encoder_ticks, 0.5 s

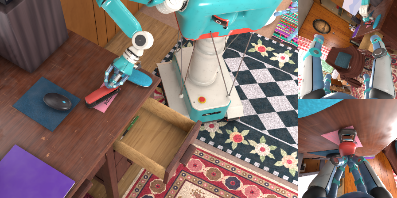R joints 62 122 -60 136 -124 81 -114, 376 -581 212, 34 -67 -66, 83 -11 54, 0, tips 0 -4 123, 6 0 124, 0 7 124, -7 0 124. L joints 57 47 3 142 -97 61 -85, 372 97 415, 35 -93 -7, -91 -32 -27, 126, tips 0 73 123, 73 0 123, 0 -73 123, -73 0 123. Torso joints 209. Camera 1154 -635 1332, -52 14 -84, 21 98 3
2757,3434,1366,3595,643,2965,746,0,0,-4,123,6,0,124,0,7,124,-7,0,124,2692,2583,2079,3664,943,2742,1086,126,0,73,123,73,0,123,0,-73,123,-73,0,123,209

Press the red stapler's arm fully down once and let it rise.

2793,3452,1390,3585,707,2984,692,42,0,-47,128,45,0,127,0,44,128,-45,0,127,2694,2584,2080,3664,944,2743,1088,126,0,73,123,73,0,123,0,-73,123,-73,0,123,209
